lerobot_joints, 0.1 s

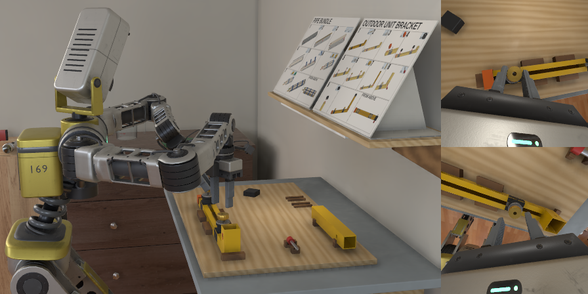R joints 91 45 -79 110 -85 101 32, 411 -170 926, 0 0 -100, 55 -84 0, 43. L joints 97 45 -98 135 -124 74 78, 410 91 896, 55 -19 -81, -33 -94 0, 31. Torso joints 317. Base. Camera 132 -1800 1431, 16 96 -21, 99 -17 -1
{"right_j1.pos": 91.1, "right_j2.pos": 44.8, "right_j3.pos": -79.0, "right_j4.pos": 109.6, "right_j5.pos": -85.4, "right_j6.pos": 100.9, "right_j7.pos": 32.2, "right_grip.pos": 40, "left_j1.pos": 97.0, "left_j2.pos": 44.7, "left_j3.pos": -98.4, "left_j4.pos": 135.0, "left_j5.pos": -124.0, "left_j6.pos": 73.9, "left_j7.pos": 77.7, "left_grip.pos": 28, "t1.pos": 317.0, "forward.pos": 0.0, "left.pos": 0.0, "turn_left.pos": 0.0}

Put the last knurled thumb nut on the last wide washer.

{"right_j1.pos": 91.1, "right_j2.pos": 44.8, "right_j3.pos": -79.0, "right_j4.pos": 109.6, "right_j5.pos": -85.4, "right_j6.pos": 100.9, "right_j7.pos": 32.3, "right_grip.pos": 40, "left_j1.pos": 96.2, "left_j2.pos": 44.6, "left_j3.pos": -99.0, "left_j4.pos": 135.3, "left_j5.pos": -125.8, "left_j6.pos": 74.0, "left_j7.pos": 78.3, "left_grip.pos": 39, "t1.pos": 317.0, "forward.pos": 0.1, "left.pos": -0.1, "turn_left.pos": 0.0}
